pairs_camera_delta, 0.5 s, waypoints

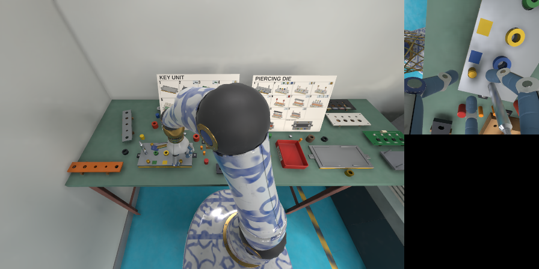R -98 104 700, 0 61 79, 24 -77 60, 46, tips 0 -30 146, 28 16 146, -26 15 147. Base. Camera 687, 0 -61 -79

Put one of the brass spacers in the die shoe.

position x=+75 y=-41 z=-62 rotation rx=-0.2 ry=+0.6 rz=+0.4 grip=+3 thumb thumb_x=+0 thumb_y=-2 thumb_z=+0 index index_x=+0 index_y=+0 index_z=+0 middle middle_x=-2 middle_y=+1 middle_z=+0 | base forward=+0 left=+0 turn_left=+0.0
